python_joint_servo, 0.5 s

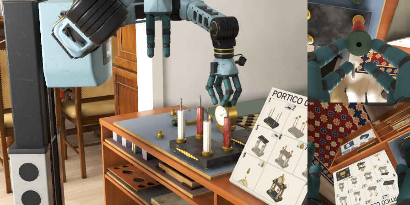R joints 127 73 -83 137 129 -109 -19, 268 -232 424, 0 0 -100, 0 100 0, 112, tips 19 -66 131, 19 66 131, -19 66 131, -19 -66 131. L joints 97 26 -103 97 -85 80 17, 461 59 215, 0 0 -100, 61 -79 0, 29, tips 19 23 132, 19 -22 131, -19 -16 130, -19 16 130. Torso joints 753. Base. Camera 276 -1463 603, -2 97 -25, 100 1 -2
right.servo_j([2.209, 1.274, -1.449, 2.383, 2.260, -1.908, -0.329])
right.gripper.move(0.112)
right.move_thumb(0.019, -0.066, 0.131)
right.move_index(0.019, 0.066, 0.131)
right.move_middle(-0.019, 0.066, 0.131)
right.move_ring(-0.019, -0.066, 0.131)
left.servo_j([1.695, 0.456, -1.790, 1.690, -1.478, 1.390, 0.297])
left.gripper.move(0.029)
left.move_thumb(0.019, 0.023, 0.132)
left.move_index(0.019, -0.022, 0.131)
left.move_middle(-0.019, -0.016, 0.130)
left.move_ring(-0.019, 0.016, 0.130)
torso.move(0.753)
base.move(0.000, 0.000, 0.000)

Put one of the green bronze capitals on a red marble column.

left.servo_j([1.668, 0.452, -1.809, 1.685, -1.505, 1.363, 0.301])
left.gripper.move(0.014)
left.move_thumb(0.018, 0.021, 0.131)
left.move_index(0.020, -0.018, 0.130)
left.move_middle(-0.019, -0.018, 0.130)
left.move_ring(-0.019, 0.019, 0.130)
